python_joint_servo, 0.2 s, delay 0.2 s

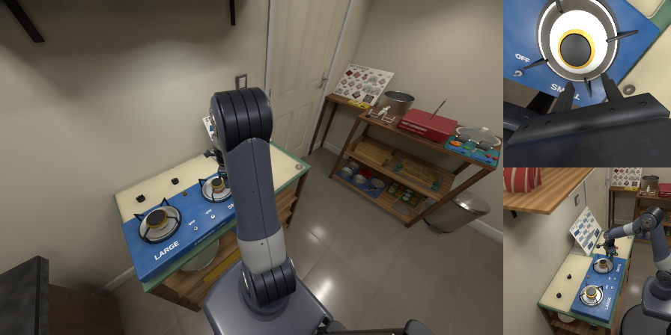R joints 20 32 94 0 54 -65, 458 -144 136, 0 0 -100, 71 -70 0, 53. Torso joints 521. Base. Camera 3 101 729, 54 -46 -71, -64 -76 0
arm.servo_j([0.346, 0.560, 1.634, -0.005, 0.950, -1.133])
arm.gripper.move(0.053)
torso.move(0.521)
base.move(0.000, 0.000, 0.000)

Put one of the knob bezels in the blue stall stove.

arm.servo_j([0.462, 0.550, 1.542, -0.005, 1.052, -1.261])
